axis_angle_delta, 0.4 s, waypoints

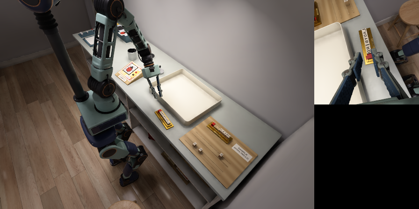R 334 -69 961, -4 -61 -79, -100 7 0, 25. Base. Camera -96 -673 1714, 38 54 -75, 83 -55 3

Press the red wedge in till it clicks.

position: 0.0 0.6 1.3; rotation: -0.99 0.12 0.00 2.2; gripper: 4.4
base: 0.0 0.0 0.0
